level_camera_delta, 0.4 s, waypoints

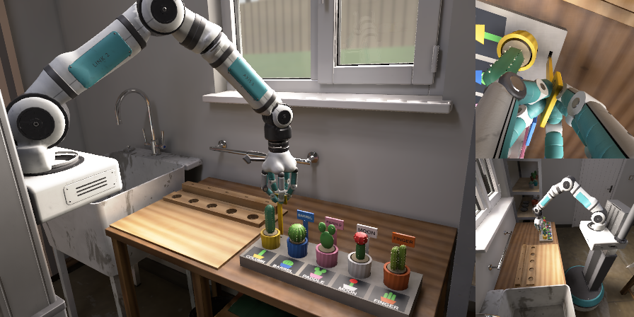R 99 448 986, 0 100 0, 95 0 31, 7, tips 0 -16 146, 8 -2 150, 3 7 148, -7 8 148, -15 -6 146. Base. Camera 1383, -2 31 95, 100 7 0

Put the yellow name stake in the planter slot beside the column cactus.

R496504503501500500493t500509495i478506486m490483488r512486488l512507493 B500499500
